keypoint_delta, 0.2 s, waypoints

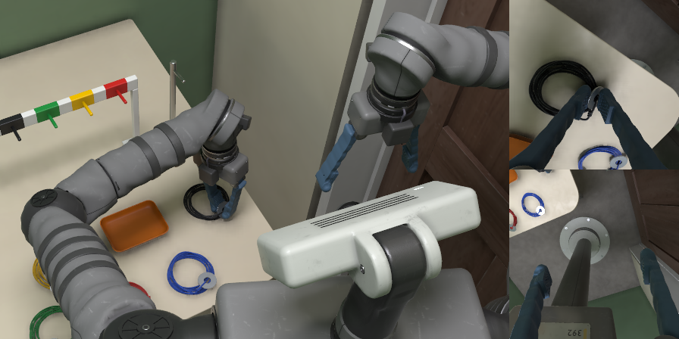R 252 954 720, 0 100 0, 95 0 31, 124. L 57 1329 895, 10 99 -7, 79 -12 -60, 11. Camera 2150, 7 80 60, 100 -9 0

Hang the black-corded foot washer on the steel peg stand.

R500500500 L505489496497501503504500497
